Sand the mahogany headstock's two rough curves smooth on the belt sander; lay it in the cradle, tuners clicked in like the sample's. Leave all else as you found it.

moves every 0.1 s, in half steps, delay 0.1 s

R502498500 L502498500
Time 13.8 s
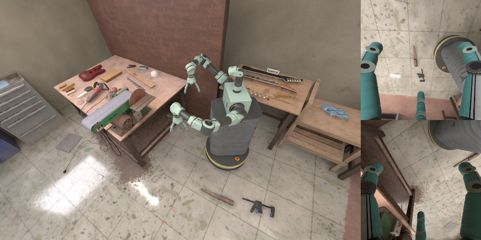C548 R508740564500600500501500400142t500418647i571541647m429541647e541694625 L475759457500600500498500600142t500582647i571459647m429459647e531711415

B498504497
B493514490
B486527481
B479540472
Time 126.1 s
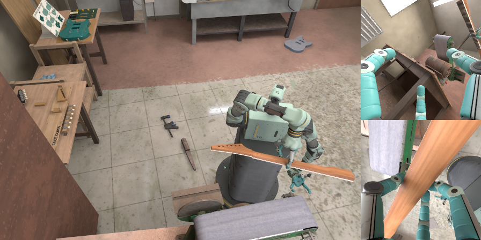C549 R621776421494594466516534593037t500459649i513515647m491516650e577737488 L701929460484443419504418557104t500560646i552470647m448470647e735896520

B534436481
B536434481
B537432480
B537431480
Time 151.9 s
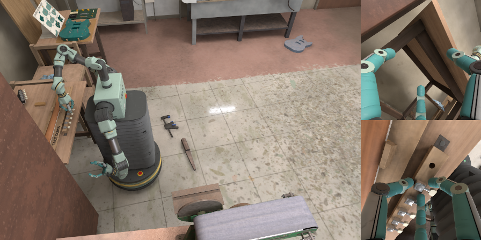C549 R275862598500600500600500509033t500476646i521512646m479512647e277774662 L322928509418443494556418511104t500560646i552470647m448470647e386896495

Rm500500499
hold
R501498504
hold
hold
R501498502
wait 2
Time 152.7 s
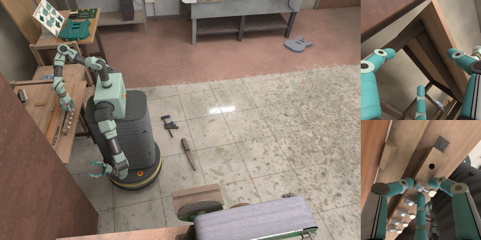C549 R275862598500600500600500509033t500476646i521512646m479512646e277774663 L322928509418443494556418511104t500560646i552470647m448470647e386896495

Rt500505500i496498500m503498500
hold
Rt500505500i496498500m503498500
Rt500505500i496498500m504498500
Rt500505500i496498500
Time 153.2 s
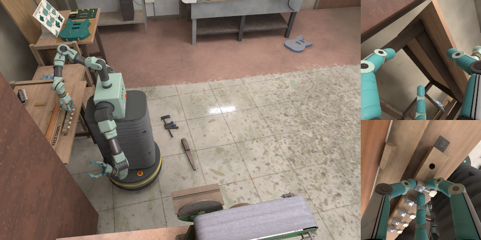C549 R275862598500600500600500509024t500481646i517510646m482510646e277774663 L322928509418443494556418511104t500560646i552470647m448470647e386896495

Rt500499500i496498500m504498500
Ri501500500
Rt500505498i496497498m503498498
Rt500511496i489494494m509495495
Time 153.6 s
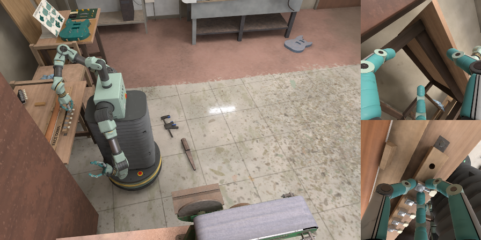C549 R275862598500600500600500509021t500481647i516509647m484509647e277774663 L322928509418443494556418511104t500560646i552470647m448470647e386896495

Rt500512496i487493494m511494494
R504486502t500510496
R504466502
R502442503t500510495i487493493m512494493
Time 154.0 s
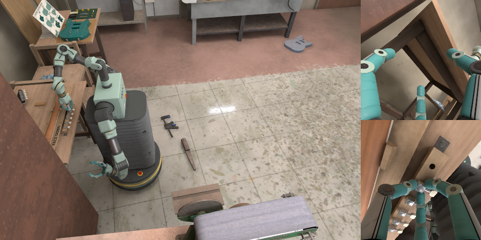C549 R275861598500600500600500509017t500484646i514508646m485508646e277774663 L322928509418443494556418511104t500560646i552470647m448470647e386896495

R498426508500498500500t500512495i486492492m514493493
R488428525500494500500t500511495
R472446552500486500500i485493492m514493493
R456464582500478500500
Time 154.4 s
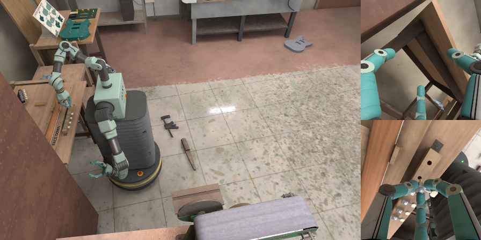C549 R274851600500600500599500511016t500486646i514508646m485508646e281769665 L322928509418443494556418511104t500560646i552470647m448470647e386896495

R443478605500472500500
R436484617500468500500e533508593
R435488623500466500500
R434488624500464500500
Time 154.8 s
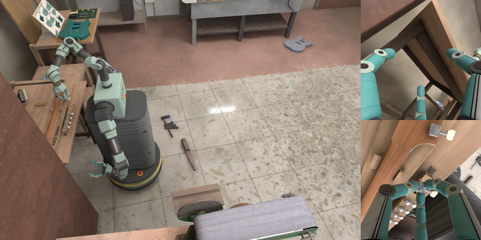C549 R265847616500600500597500525016t500486646i514508646m485508646e285769679 L322928509418443494556418511104t500560646i552470647m448470647e386896495

R434486624501464502500
R437488619501466502500
R440488612501468502500i484494492m515494493
R452498590501474502500
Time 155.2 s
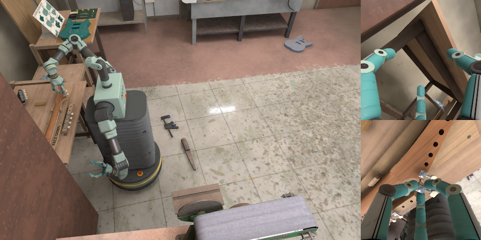C549 R254846635500600499590500543016t500486646i514508646m485508646e291772692 L322928509418443494556418511104t500560646i552470647m448470647e386896495

R469514562502482499500e503528529
R483522533e493532519
hold
R498508504501498502500
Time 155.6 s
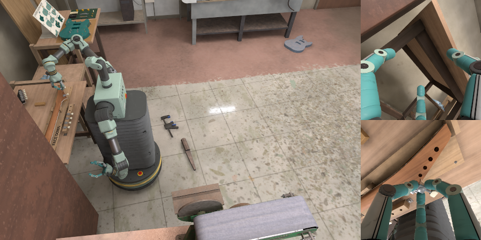C549 R248848645501600500585500552016t500486646i514508646m485508646e293776698 L322928509418443494556418511104t500560646i552470647m448470647e386896495

hold
hold
Ri484494491m516495492
hold
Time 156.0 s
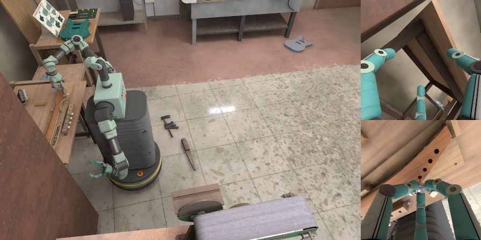C549 R248849646500600500585500553016t500486646i514508646m485509646e293777699 L322928509418443494556418511104t500560646i552470647m448470647e386896495

hold
hold
R503496498
hold
Rt500508496i483495491
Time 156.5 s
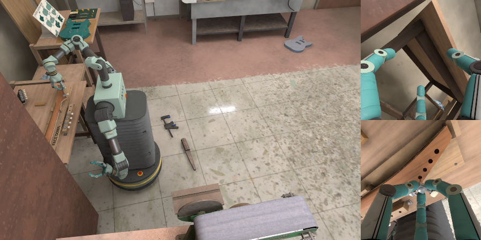C549 R248849645500600500585500553016t500486646i514509646m485509646e293777699 L322928509418443494556418511104t500560646i552470647m448470647e386896495

hold
hold
R499506498502502496500
R496514498503504493500
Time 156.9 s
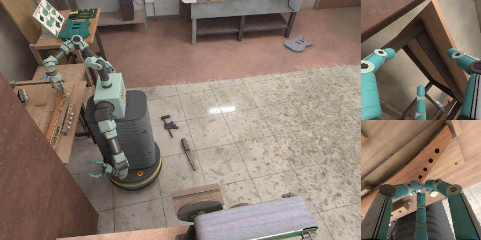C549 R248849645500600500585500553016t500487646i514509646m485509646e293777699 L322928509418443494556418511104t500560646i552470647m448470647e386896495

R496522498504504492500
R499524498
R502524499
R503524501
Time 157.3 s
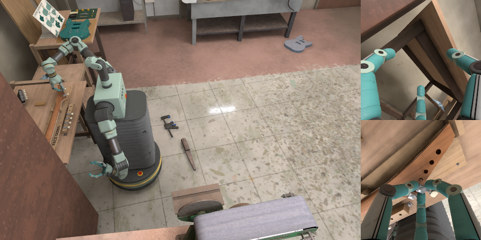C549 R247852645504600502586496551016t500487646i514509646m485509646e290778696 L322928509418443494556418511104t500560646i552470647m448470647e386896495

R503524501
R501524502t500507497i482495491m517495492
hold
R503508501
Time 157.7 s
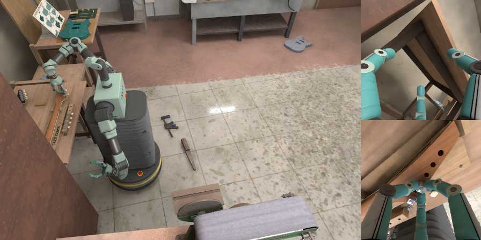C549 R248856645504600502586496551016t500486646i514509646m485509646e289780697 L322928509418443494556418511104t500560646i552470647m448470647e386896495

hold
hold
hold
Rt500503498i491497496m509498496
Rt500501500i499500500m501500500
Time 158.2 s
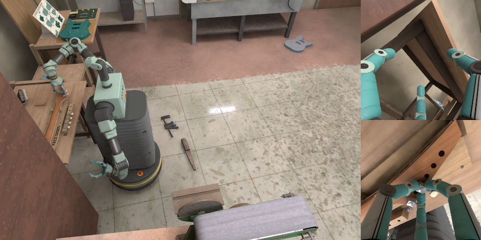C549 R248857645504600502586496551016t500486646i514509646m485509646e289781697 L322928509418443494556418511104t500560646i552470647m448470647e386896495

Rt500499500i501501500m499501500
Rt500497500i502502500m498501500
Rt500496500i503502500m497502500
Rt500493500i505503500m495503500
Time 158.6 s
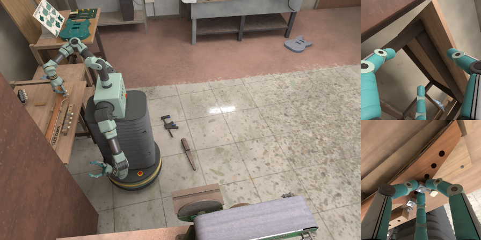C549 R248857645504600502586496551020t500484646i516510647m483510646e289781697 L322928509418443494556418511104t500560646i552470647m448470647e386896495

Rt500493500i504502500
Ri503501500m498501500
hold
hold
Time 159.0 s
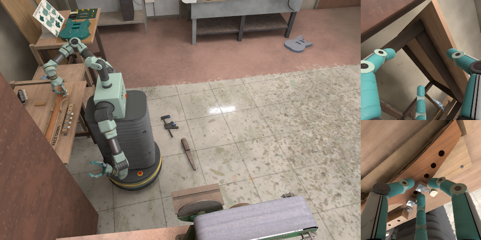C549 R248857645504600502586496551032t500477646i520513647m479513646e289781697 L322928509418443494556418511104t500560646i552470647m448470647e386896495

R502486499
R503464501
R506448491
R515446476500504500500
R527460446499512503500
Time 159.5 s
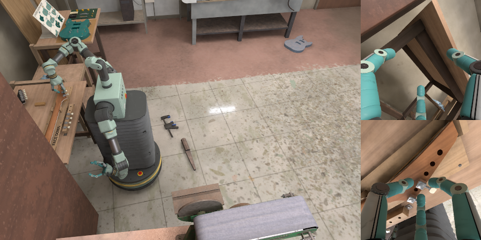C549 R248853645504600502586496551033t500476646i521513647m479513646e290779697 L322928509418443494556418511104t500560646i552470647m448470647e386896495

R543478416499520503500
R555494388499526503500
R562502374498528501500
R566504369498528501500e462484415
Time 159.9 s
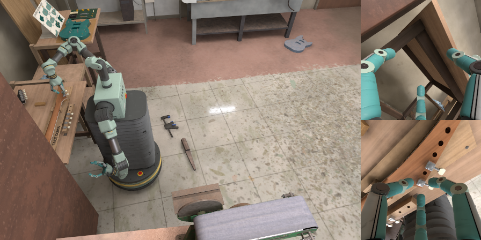C549 R253849634502600502590497543033t500476646i521513647m479513646e288776691 L322928509418443494556418511104t500560646i552470647m448470647e386896495

R568504368498528501500
R568504368499530503500
R568506368498530504500
R566506372497530502500
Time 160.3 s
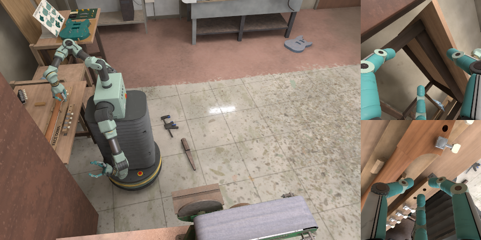C549 R263850613502600501596498529033t500476646i521513647m479513646e282773677 L322928509418443494556418511104t500560646i552470647m448470647e386896495

R564508376497528502500
R554518397498524501500
R540538427498518501500
R524554460
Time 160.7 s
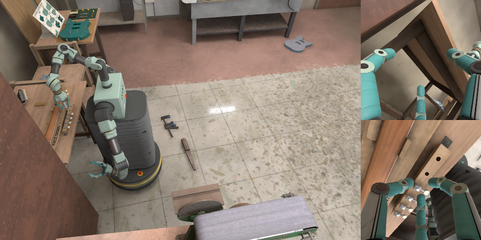C549 R273851592500600501599500514033t500476646i521513647m479513646e278772659 L322928509418443494556418511104t500560646i552470647m448470647e386896495

R511558483
R505548497
R503528501
hold
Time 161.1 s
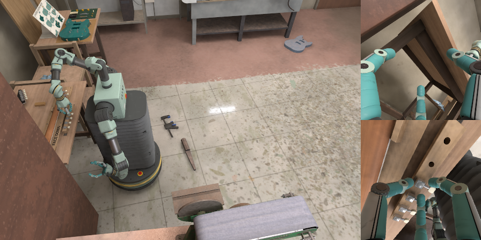C549 R276861587500600500600500509033t500476646i521513647m479513646e274778653 L322928509418443494556418511104t500560646i552470647m448470647e386896495

hold
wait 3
R501498504
hold
R501498504
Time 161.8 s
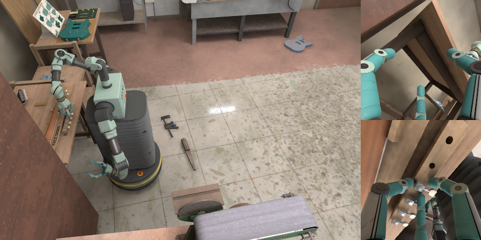C549 R276862587500600500600500509033t500476646i521512647m479513646e274778653 L322928509418443494556418511104t500560646i552470647m448470647e386896495

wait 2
Rt500504500i496497500m504497500
hold
Rt500504500i496497500m504497500
Rt500504501i495497500m504498500
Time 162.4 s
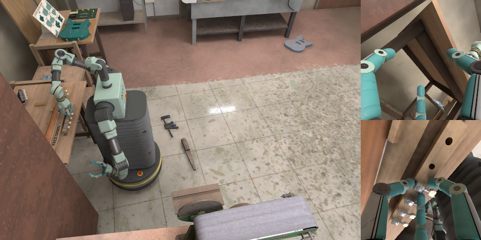C549 R276862587500600500600500509025t500479646i518510647m482510647e274778653 L322928509418443494556418511104t500560646i552470647m448470647e386896495

Rt500504500m504498500
Rt500505500i495497500m504498500
Rt500503498i496498498m503498498
Rt500507497i490494495m510494495
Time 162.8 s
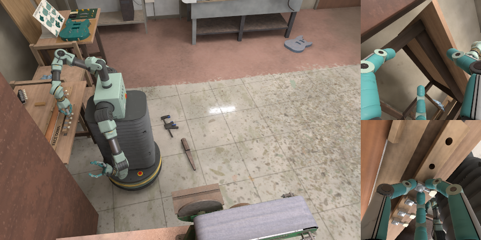C549 R276862587500600500600500509020t500482647i515509647m484509647e274778653 L322928509418443494556418511104t500560646i552470647m448470647e386896495

Rt500512494i485491491m515491491
Rt500513494i484491490m517491490
R502486503
R502466503
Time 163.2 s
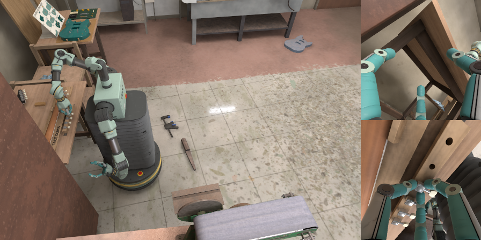C549 R276862587500600500600500509017t500483646i514507646m485508646e274778653 L322928509418443494556418511104t500560646i552470647m448470647e386896495

R501442504m516492491
R498426508
R491430526500496500500
R478446553500490500500
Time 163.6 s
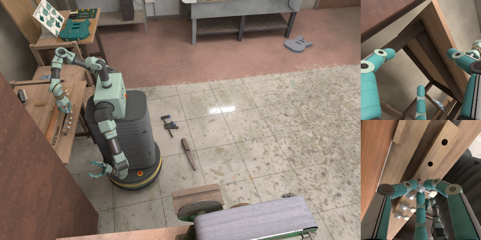C549 R276855588500600500600500509017t500484646i514507646m485508646e276774655 L322928509418443494556418511104t500560646i552470647m448470647e386896495

R462466583500484500500
R451480607500480500500
R443488620500478500500e528502604
R442490625500476500500
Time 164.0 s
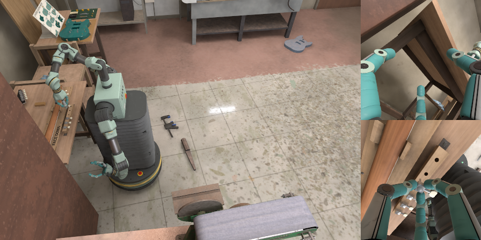C549 R271848598500600500599500516017t500484646i514507646m485508646e279772666 L322928509418443494556418511104t500560646i552470647m448470647e386896495

R440490627500476500500
R440490627500474500500
R440490627501476502500
R440490627501476502500i484493491
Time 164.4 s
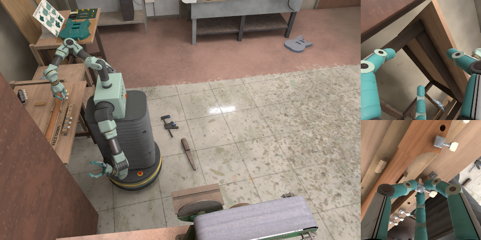C549 R261847618500600499596500529017t500484646i514507646m485508646e285773682 L322928509418443494556418511104t500560646i552470647m448470647e386896495

R440490627501476502500
R440488627500474500500
R442490623502476499500
R449492614503476501500
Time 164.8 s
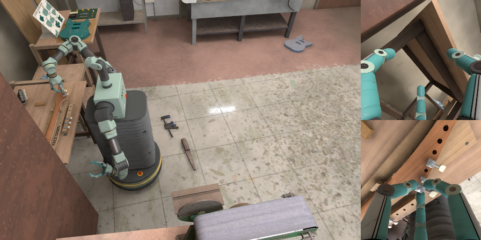C549 R251846638500600499591500542017t500484646i514507646m485508646e291776695 L322928509418443494556418511104t500560646i552470647m448470647e386896495

R459502593503482501500
R472516562501486502500
R485522534e501510509
hold
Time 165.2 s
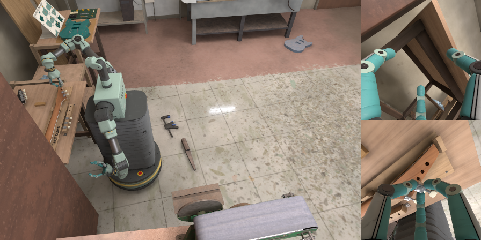C549 R243846654500600500586500551017t500484646i514507646m485508646e294778701 L322928509418443494556418511104t500560646i552470647m448470647e386896495

hold
hold
hold
hold
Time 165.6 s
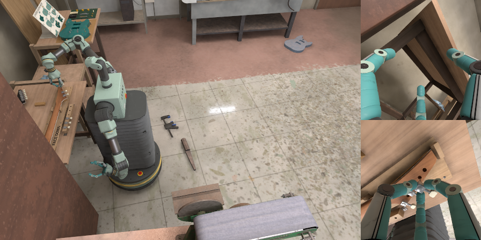C549 R242849656500600500585500553017t500484646i514507646m485508646e294779702 L322928509418443494556418511104t500560646i552470647m448470647e386896495

hold
R502498499
R503498498i484494491m517493491
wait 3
R502504499
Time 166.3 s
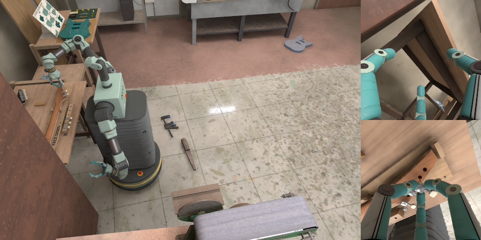C549 R242849656500600500585500553017t500484646i514508646m485509646e294779702 L322928509418443494556418511104t500560646i552470647m448470647e386896495

R501514497501498497500
R501522497
R501524497
R500524500
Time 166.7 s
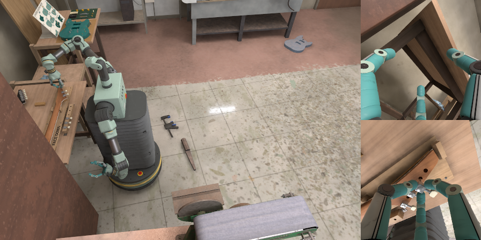C549 R242851655501600500585499553017t500484646i514508646m485509646e293780701 L322928509418443494556418511104t500560646i552470647m448470647e386896495

R503524501e491522504
R503524501e490528507
R503524501e491528508
Re492522506
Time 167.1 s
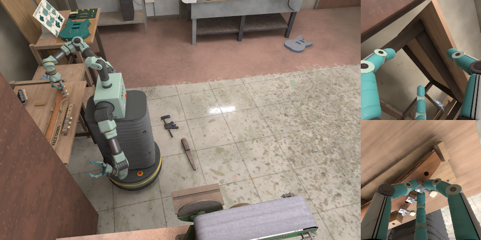C549 R242855655501600500585499553017t500484646i514508646m485509646e292783702 L322928509418443494556418511104t500560646i552470647m448470647e386896495

hold
hold
hold
hold
Rt500505498i491497496m509496496
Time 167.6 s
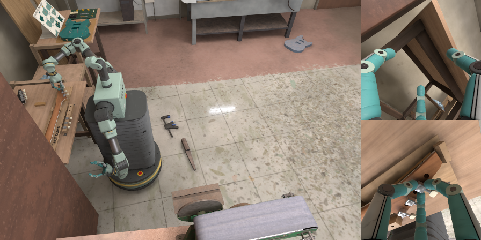C549 R242857655501600500585499553017t500484646i514508646m485509646e291785703 L322928509418443494556418511104t500560646i552470647m448470647e386896495

Rt500499500i499500500m501500500
Rt500498500i501501500m499501500
Rt500498500i502501500m498501500
Rt500497499i503502499m497502499
Rt500495500i505503500m496502500
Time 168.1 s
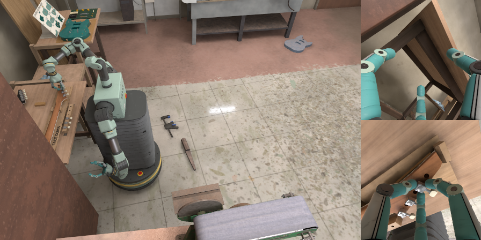C549 R242857655501600500585499553021t500482646i516509647m483510647e291785703 L322928509418443494556418511104t500560646i552470647m448470647e386896495

Rt500495500
hold
R502486499t500498501
R502466499
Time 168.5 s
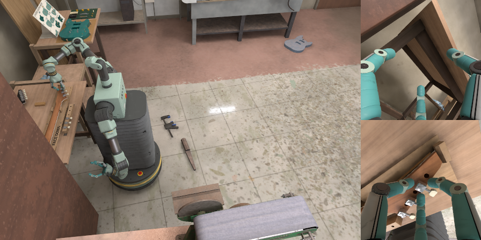C549 R242857655501600500585499553031t500477646i520512647m480512647e291785703 L322928509418443494556418511104t500560646i552470647m448470647e386896495

R506450491500502500500
R514446474500504500500
R527458446501510502500
R539476414501514502500
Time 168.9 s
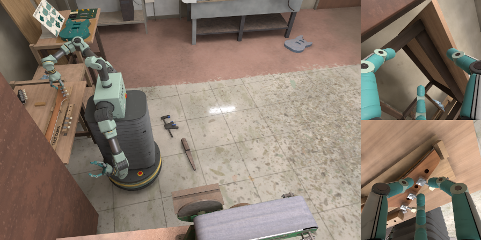C549 R242851654501600500585499553032t500476647i521512647m480512647e292782702 L322928509418443494556418511104t500560646i552470647m448470647e386896495

R551490389500518500500
R558500375500520500500
R561502368500522500500
R562504367500522500500
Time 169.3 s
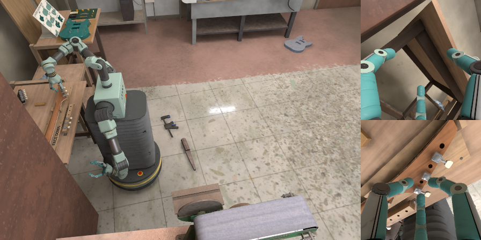C549 R249849639501600501589499545032t500476647i521512647m480512647e289779695 L322928509418443494556418511104t500560646i552470647m448470647e386896495

R562504367498524501500e458486408
R561504365498522501500
R560504366498524501500
R560502366498522501500
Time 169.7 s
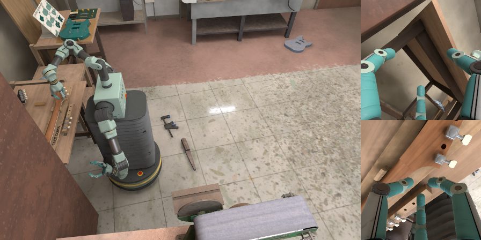C549 R259850617500600501594499534032t500476647i521512647m480512647e282777682 L322928509418443494556418511104t500560646i552470647m448470647e386896495

R561502368498524501500
R562502367497522499500
R561504372497522499500
R558506377497520499500
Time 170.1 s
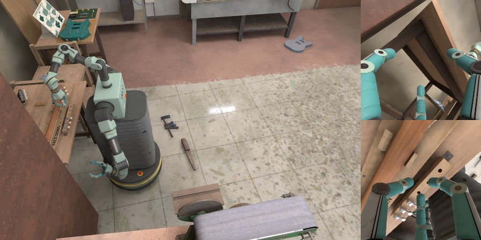C549 R268850596500600501598500522032t500476647i521512647m480512647e276776663 L322928509418443494556418511104t500560646i552470647m448470647e386896495

R548518398500518500500
R534538429500512500500
R521552459
R511558483
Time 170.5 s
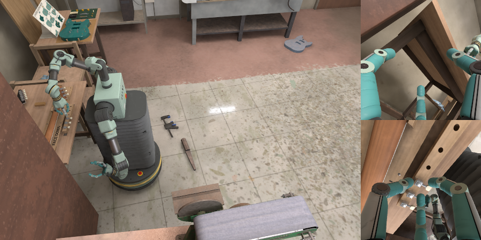C549 R276853578500600501599500511032t500476647i521512647m480512647e274777646 L322928509418443494556418511104t500560646i552470647m448470647e386896495

R505548497
hold
R502512503498502501500
hold
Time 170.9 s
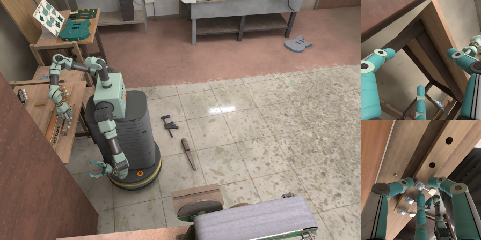C549 R277862576500600501599500510032t500476647i521512647m480512647e272782643 L322928509418443494556418511104t500560646i552470647m448470647e386896495

hold
R501498502500500500500
hold
hold
Rt500505500i496498500m504498500
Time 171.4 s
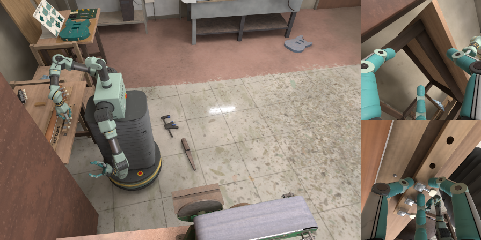C549 R277862576500600500600500510032t500476647i521512647m480512647e272783643 L322928509418443494556418511104t500560646i552470647m448470647e386896495

Rt500506500i496497500
Rt500506500i496497500m505497500
Rt500506500i495497500m505497500
Rt500501500m505497500
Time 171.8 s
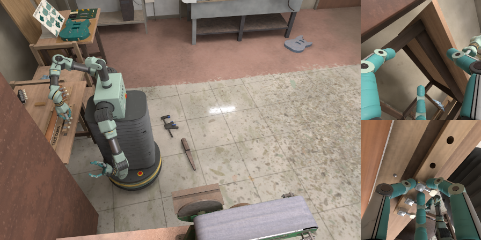C549 R277862576500600500599500510023t500481647i517510647m483510647e272783643 L322928509418443494556418511104t500560646i552470647m448470647e386896495

Rt500500499i499500500m505497500
Rt500505498i496497498m504498498
Rt500511495i489494494m509495494
Rt500515494i483490491m515492491
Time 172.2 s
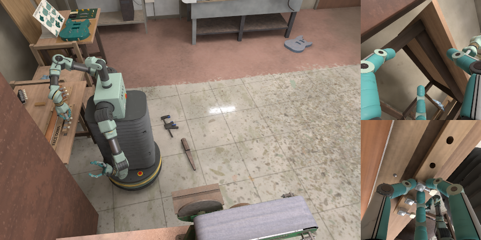C549 R277862576500600500600500510020t500482647i517509647m486508647e272783643 L322928509418443494556418511104t500560646i552470647m448470647e386896495

R502498503t500515493i482490490m516491490
R502494503
R504474502i483490490
R502452503
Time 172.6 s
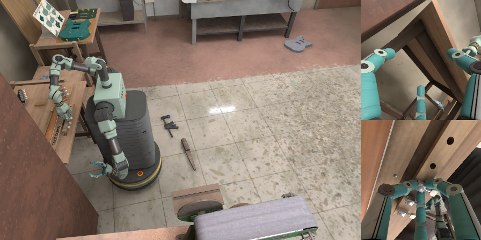C549 R277862576500600500599500510017t500484646i515509647m487507646e272783643 L322928509418443494556418511104t500560646i552470647m448470647e386896495

R501430509
R496424519500496500500
R483438547500490500500
R471456579500484500500
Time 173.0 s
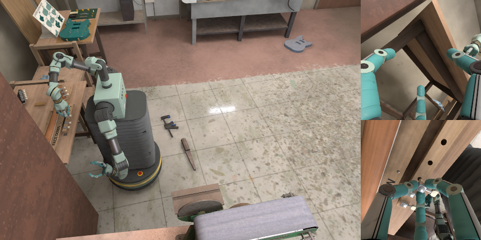C549 R277853577500600500599500510015t500486646i515508646m487507646e274778645 L322928509418443494556418511104t500560646i552470647m448470647e386896495

R460476609500478500500
R453484628500476500500
R450488634500474500500t500511495i482492490m516493491
R450488637500472500500
